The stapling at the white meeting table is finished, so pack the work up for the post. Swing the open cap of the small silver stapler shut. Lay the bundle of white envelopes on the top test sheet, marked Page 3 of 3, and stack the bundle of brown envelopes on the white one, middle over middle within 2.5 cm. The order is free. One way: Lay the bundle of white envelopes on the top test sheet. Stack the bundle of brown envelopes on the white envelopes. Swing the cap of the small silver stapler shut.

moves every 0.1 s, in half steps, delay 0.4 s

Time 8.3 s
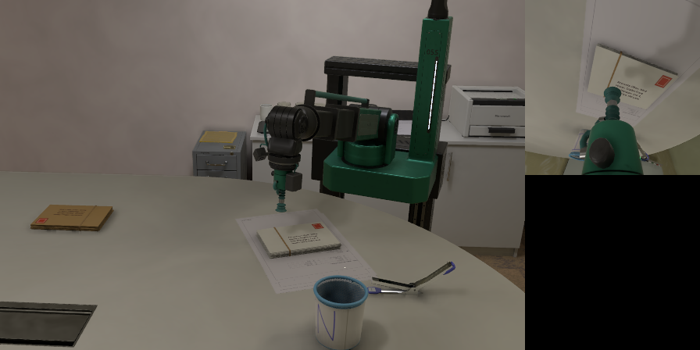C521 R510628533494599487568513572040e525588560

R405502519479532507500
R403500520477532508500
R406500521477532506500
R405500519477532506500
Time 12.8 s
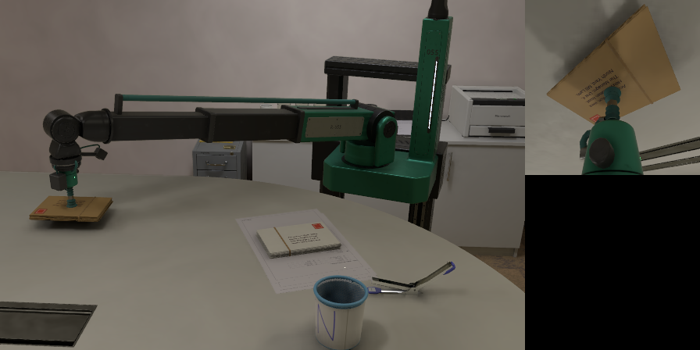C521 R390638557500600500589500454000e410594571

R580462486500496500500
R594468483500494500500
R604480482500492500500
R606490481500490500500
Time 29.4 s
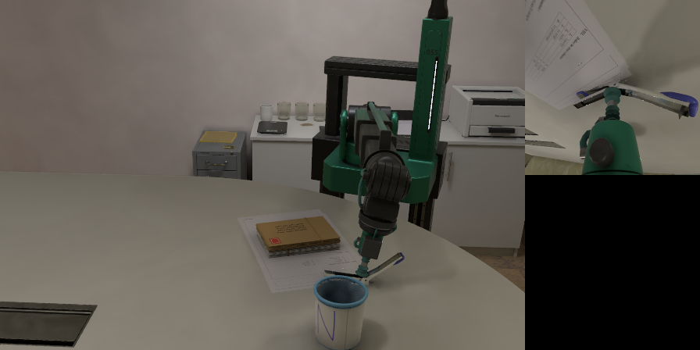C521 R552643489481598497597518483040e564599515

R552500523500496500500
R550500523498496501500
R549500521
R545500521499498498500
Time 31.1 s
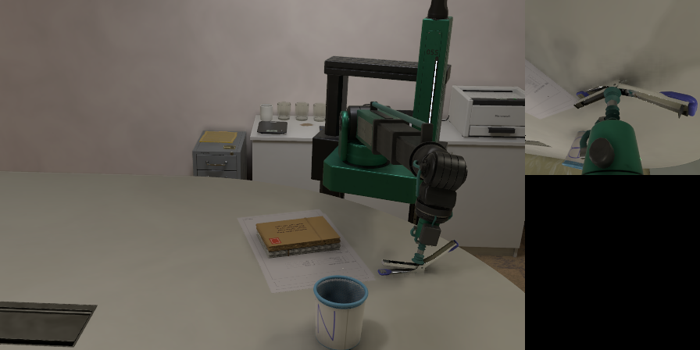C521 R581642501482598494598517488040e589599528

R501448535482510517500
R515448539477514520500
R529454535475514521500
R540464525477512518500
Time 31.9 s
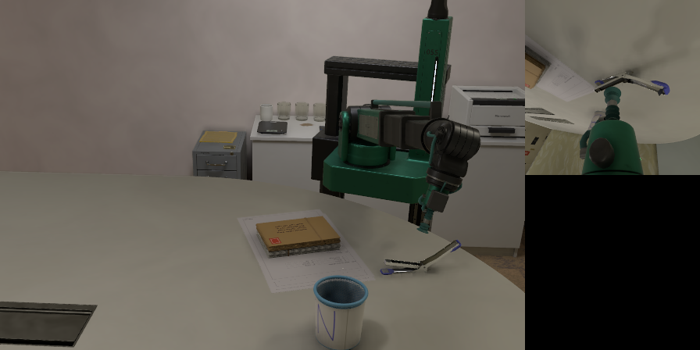C521 R585629510468593481593528476040e599590543

hold
R500500500
hold
hold
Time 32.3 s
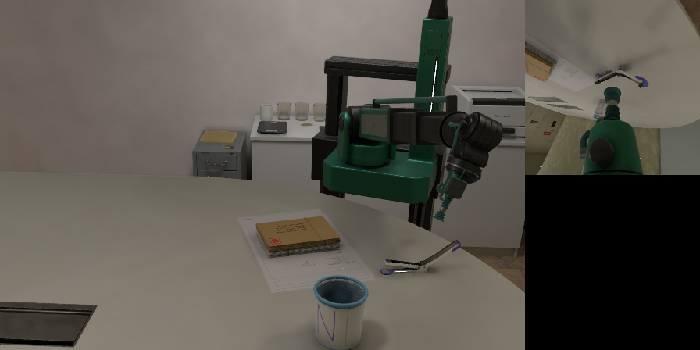C521 R592624512459587474589533468040e609589548

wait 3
R506510500502502506500
R514522497503504514500
R518532496506506523500
R518534498506510532500
R520536497506512536500
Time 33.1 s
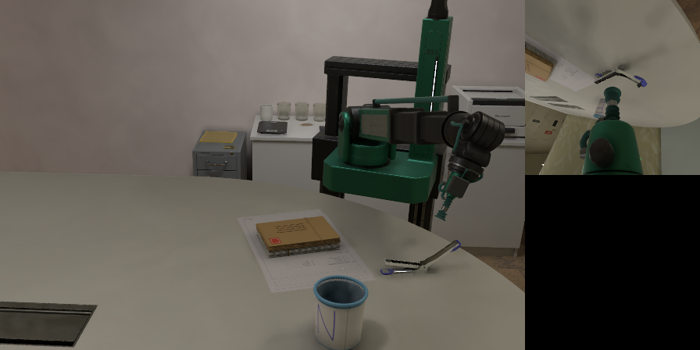C521 R593624512458587474589533468040e609589548

R520536497506510538500
R519534494506510536500
R520534489504510537500
R518530479503508528500
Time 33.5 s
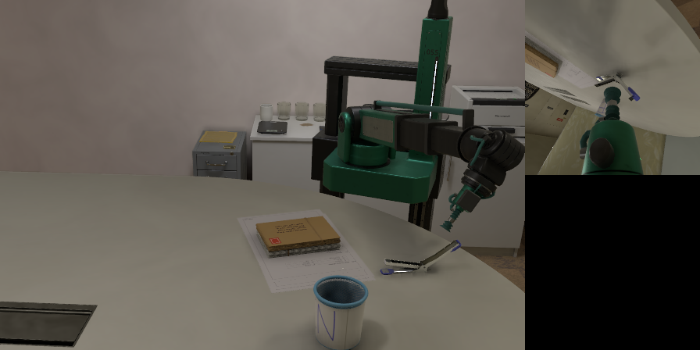C521 R596631511441579481579550465040e618596545

R514524472502504518500
R506518468501502508500
R497514472
R484508478
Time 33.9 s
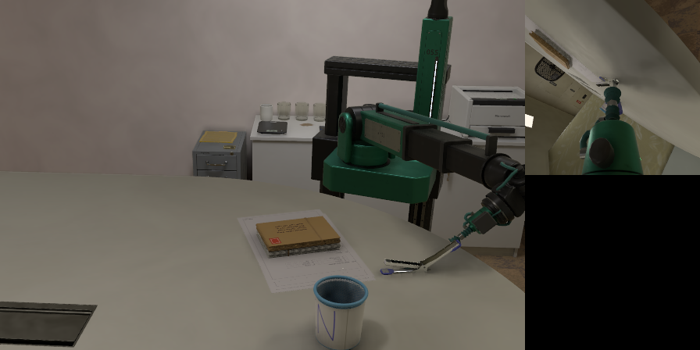C521 R601639509421560489559571462040e633612538

R475502487
R473500496
R476500498
R478498497
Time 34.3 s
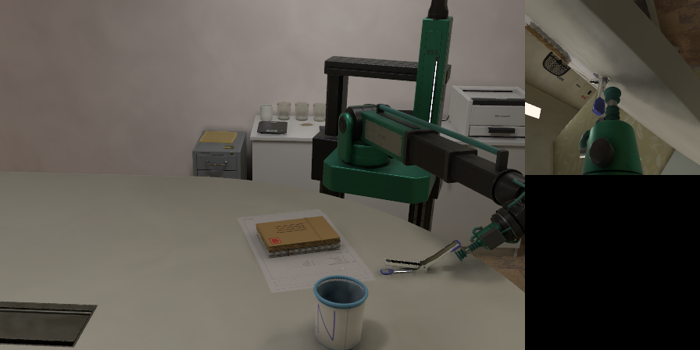C521 R601642503418557490556574462040e634616533

R480496496
R487488498501500497500
R491480499503500495500
R491474499502500489500
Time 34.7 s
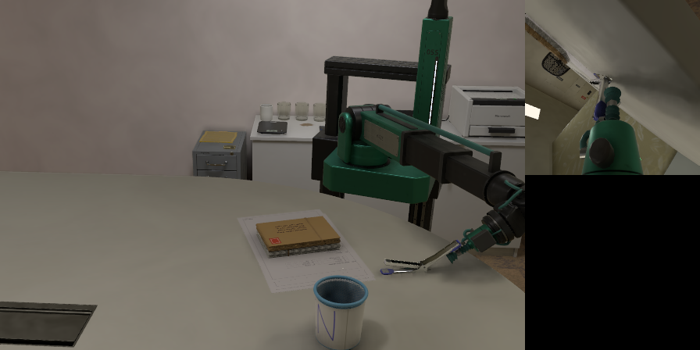C521 R596642502418557490556573462040e630616531

R489472499502500480500
R487468498504500473500
R484464497504500467500
R482464498504500463500
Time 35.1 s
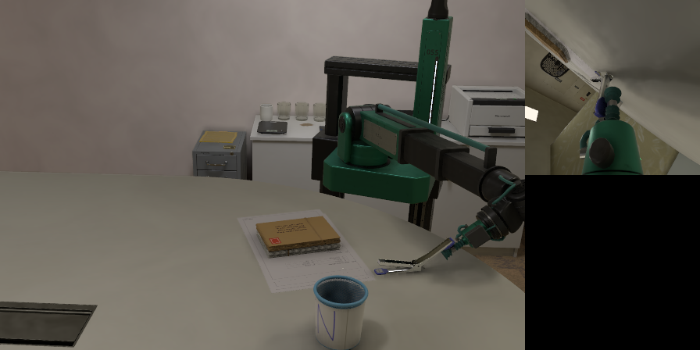C521 R593639502420559490558572462040e627614531

R478464499506502462500
R476464498506500462500
R473464494506500460500
R469464496506500460500
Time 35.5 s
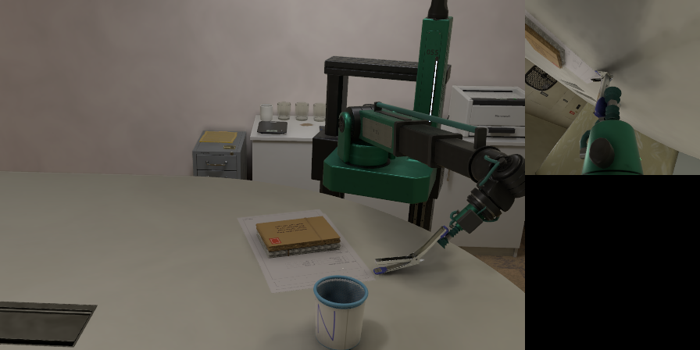C521 R590632501434575492572559464040e620602530

R466466494506500462500
R463468496506500462500
R460470494506500460500
R458472495506500460500
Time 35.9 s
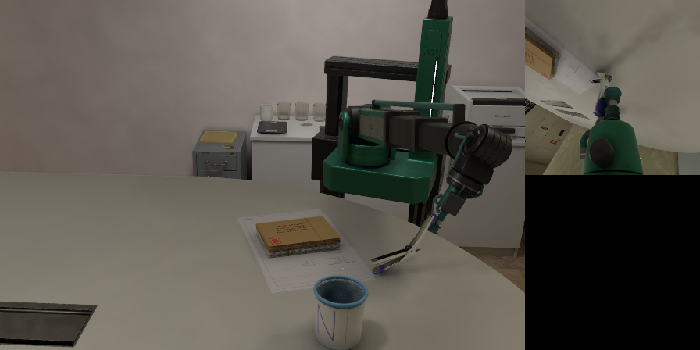C521 R585624501458591495586538465040e605588528

R458478493504500463500
R460484494504502463500
R461488496506502462500
R470494498504500463500
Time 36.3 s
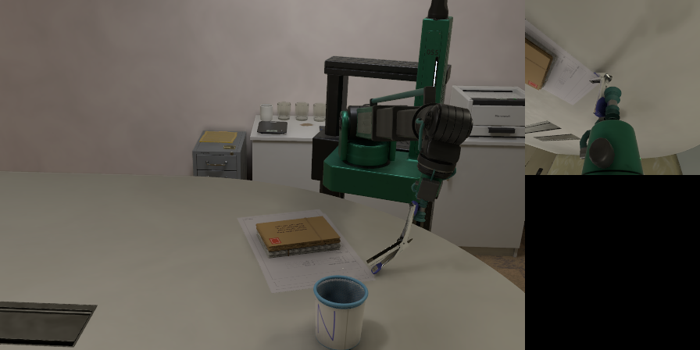C521 R577618500485599499593513467040e587578525

R482500498504500467500
R494508500504500475500
R498512501503500484500
R500510500501500491500
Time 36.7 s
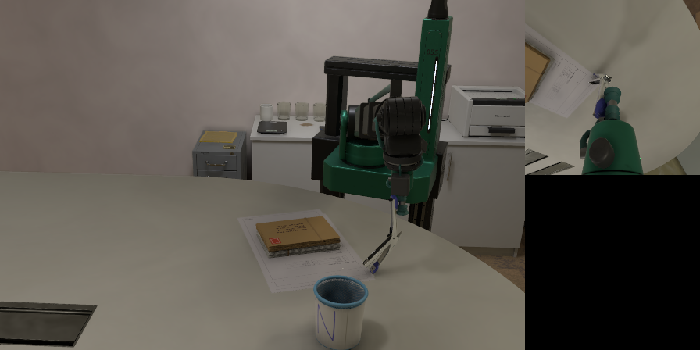C521 R568615499516599502593486466040e564574522

hold
hold
hold
R504502499499500496500
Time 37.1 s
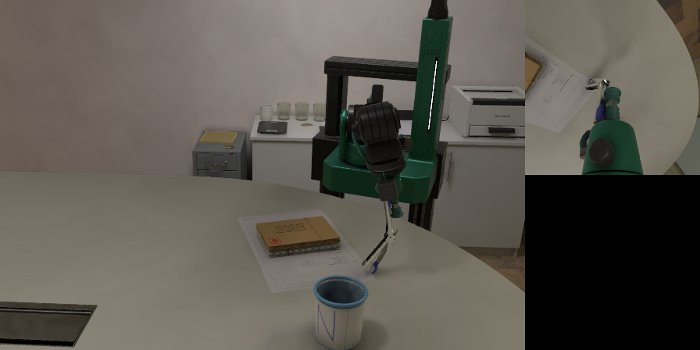C521 R567616499529596504590474466040e558577521

R506502500499500492500
R509504501501500483500
R509506501500500475500
R506508500502500468500
R502508499503500465500
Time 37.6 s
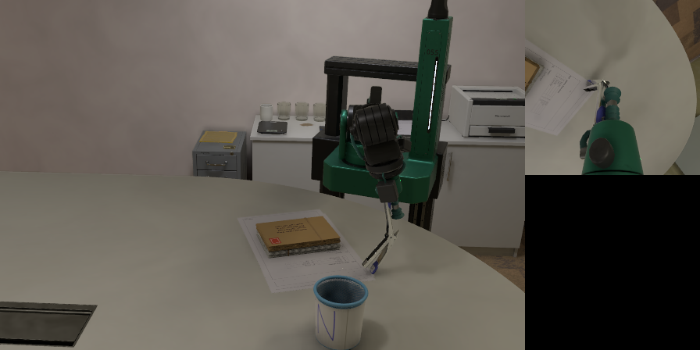C521 R568616499531595503590472466040e557577521

R500508500504500463500
R500508500504500463500
R502510499503500465500
R504514499501502466500
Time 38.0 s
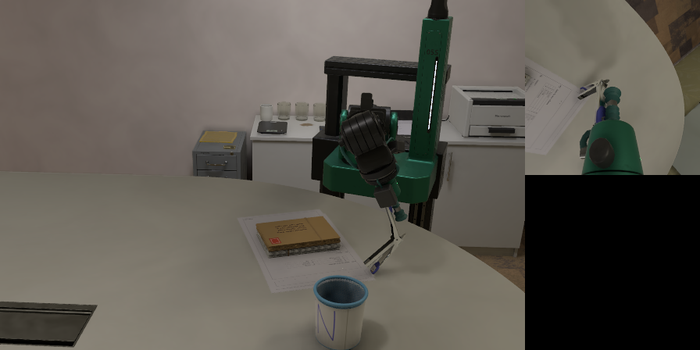C521 R570618499548588504583456466040e553581521

R506518500502502468500
R507520502501500472500
R507522502502500480500
R504520501502500487500
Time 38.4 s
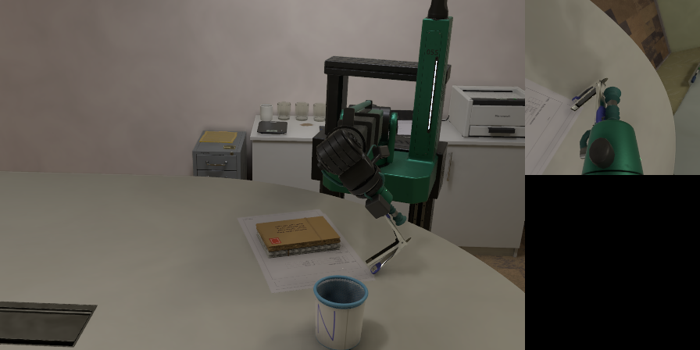C521 R570620499569572506569437464040e543589520

R502512499
hold
hold
hold
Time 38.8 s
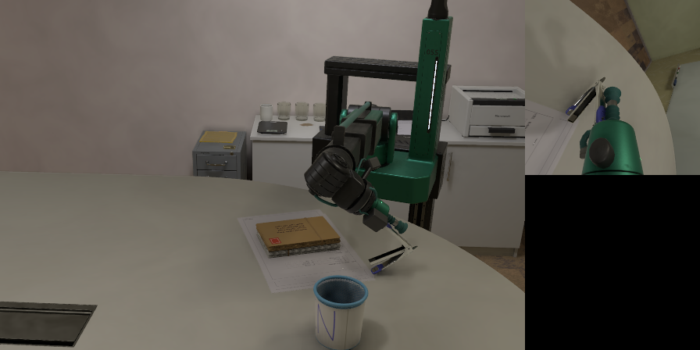C521 R571624499581559506557426463040e539599520

hold
hold
hold
hold
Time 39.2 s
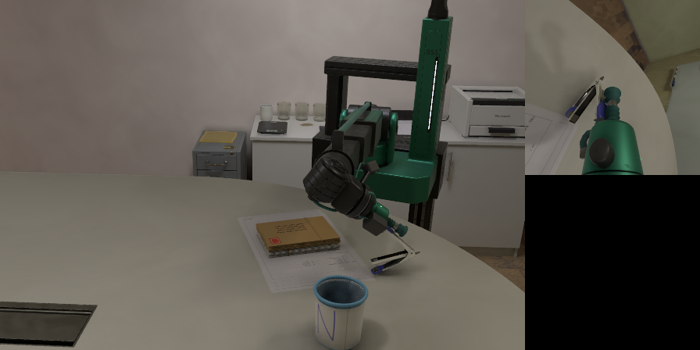C521 R571625499582558506555425463040e539601520

hold
hold
hold
hold
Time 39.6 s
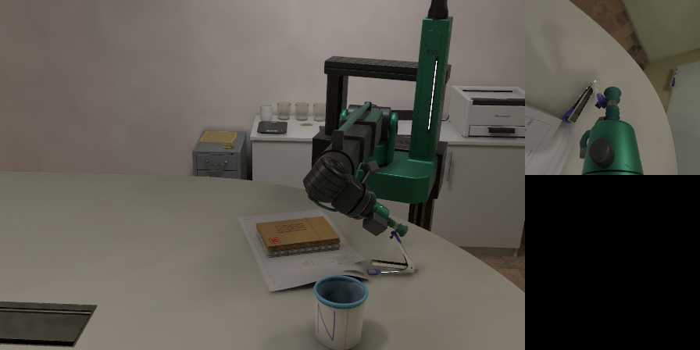C521 R571625499582558506555425463040e539601520

hold
R505510503
R509520503502498499500
R509526503
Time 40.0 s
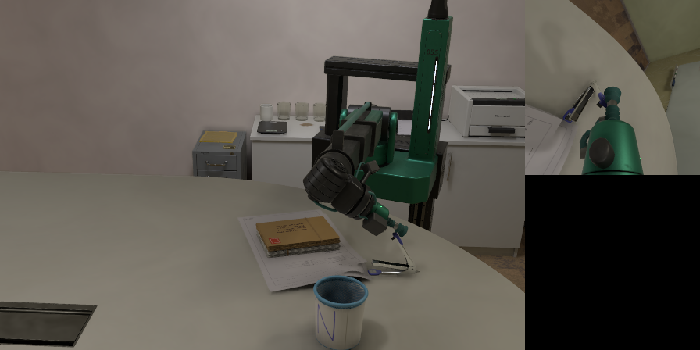C521 R571625499582558506555425463040e539601520

R507526502503498501500
R505528503503498501500
R503530501
R500528500502500499500
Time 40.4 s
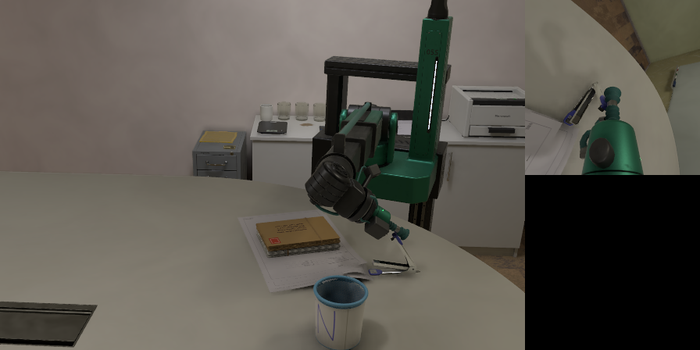C521 R573627499582557507555425463040e540603520

R497520499502500499500
R496510501
R498504501
hold
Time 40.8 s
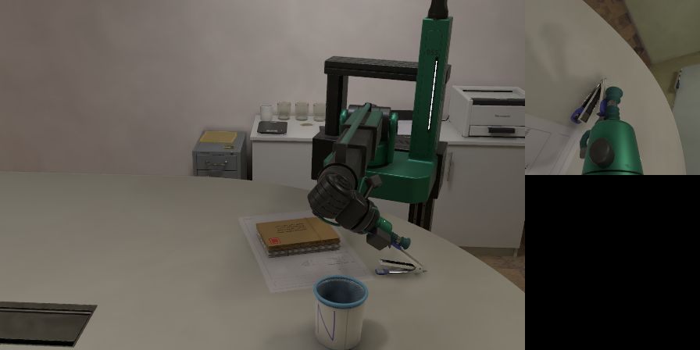C521 R574633500581558509556426463040e541608520

hold
R497506499
R497514499
R497514499
